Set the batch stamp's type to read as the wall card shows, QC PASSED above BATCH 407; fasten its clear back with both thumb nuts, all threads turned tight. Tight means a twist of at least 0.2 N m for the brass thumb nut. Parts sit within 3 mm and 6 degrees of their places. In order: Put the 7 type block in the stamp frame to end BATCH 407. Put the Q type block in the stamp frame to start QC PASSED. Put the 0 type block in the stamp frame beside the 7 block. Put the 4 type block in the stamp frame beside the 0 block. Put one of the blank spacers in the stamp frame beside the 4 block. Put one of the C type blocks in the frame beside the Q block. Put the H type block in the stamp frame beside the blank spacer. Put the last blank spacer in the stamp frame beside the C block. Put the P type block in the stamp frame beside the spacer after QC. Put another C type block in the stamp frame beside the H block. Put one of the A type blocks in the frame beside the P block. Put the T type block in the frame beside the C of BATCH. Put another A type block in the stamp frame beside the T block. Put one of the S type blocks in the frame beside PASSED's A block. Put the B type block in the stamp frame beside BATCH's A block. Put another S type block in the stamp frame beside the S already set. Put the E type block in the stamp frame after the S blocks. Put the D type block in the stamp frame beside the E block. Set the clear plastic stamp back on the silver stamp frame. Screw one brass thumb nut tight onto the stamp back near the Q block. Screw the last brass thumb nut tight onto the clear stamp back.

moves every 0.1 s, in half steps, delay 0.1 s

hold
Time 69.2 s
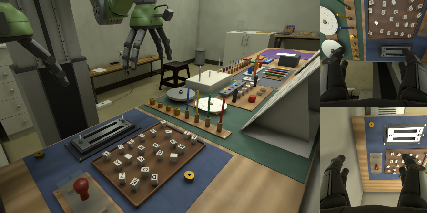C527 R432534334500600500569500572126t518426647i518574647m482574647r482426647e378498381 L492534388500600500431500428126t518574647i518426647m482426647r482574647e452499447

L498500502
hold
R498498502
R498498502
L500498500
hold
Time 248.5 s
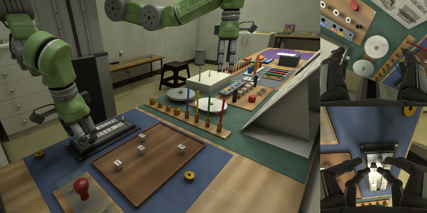C527 R443583358502599516427491568045t518469631i518531630m482515649r482484649e392530406 L562547422500600500474500403126t518574647i518426647m482426647r482574647e496506455

R500502502492500500500
R498504506486500500500
R498506508482500499500
R498506508482500501500
R498504506486502502500
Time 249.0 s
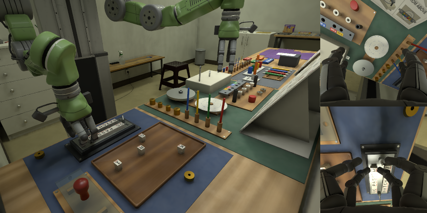C527 R443584358502600507427497569045t518469631i518531630m482515649r482484649e389531409 L562547422500600500474500403126t518574647i518426647m482426647r482574647e496506455

R498502504492502500500
hold
hold
hold
Rm500505500r500495500
hold
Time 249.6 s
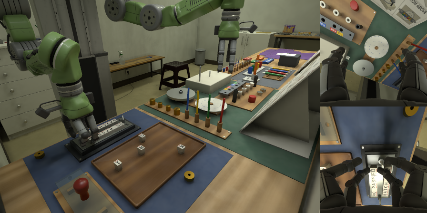C527 R443585358502600500428501569045t518469631i518531630m482515649r482484649e387532411 L562547422500600500474500403126t518574647i518426647m482426647r482574647e496506455

hold
Rm500503499r500497499
Rr500499499
Rm500501499r500500499
hold
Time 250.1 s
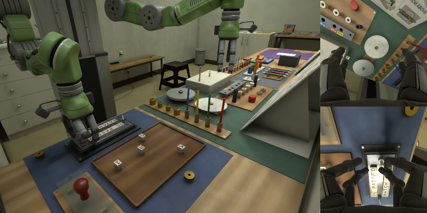C527 R443584358502600500428501569045t518469631i518531630m482520648r482479648e387532411 L562547422500600500474500403126t518574647i518426647m482426647r482574647e496506455

hold
hold
R498488502
R500474500
R500460498
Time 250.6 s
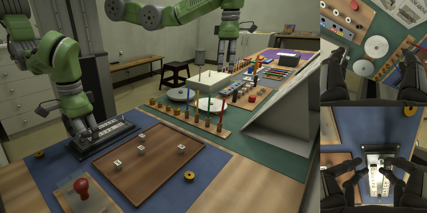C527 R443584359502600500428501569045t518469631i518531630m482520647r482480648e387532411 L562547422500600500474500403126t518574647i518426647m482426647r482574647e496506455

R500452494
R500454488r500499499
R503464484m500501499
R502480488
R500492496
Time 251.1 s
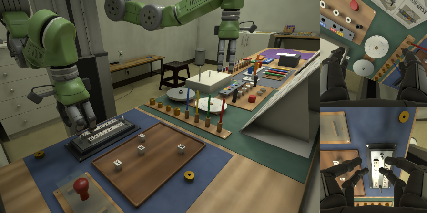C527 R443573356502600500428501569045t518469631i518531630m482520647r482479647e389529409 L562547422500600500474500403126t518574647i518426647m482426647r482574647e496506455

hold
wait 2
Rt500494506i500505506m500508503r500493503
Rt500481514i500519514m500525505r500476505
Rt500468515i500533516m500540502r500459502
Rt500466508i500535509m500542497r500457497
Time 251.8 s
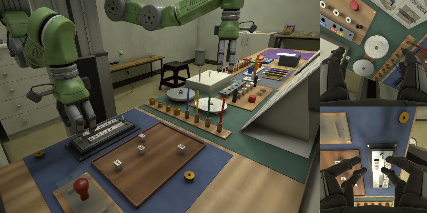C527 R444573356502600500428501569062t518460639i518538638m482531650r482470650e390529408 L562547422500600500474500403126t518574647i518426647m482426647r482574647e496506455

Rt500479502m500529495r500470495
Rt500490499i500510499
Rt500496499r500495498
Ri500501500
Rt500501500
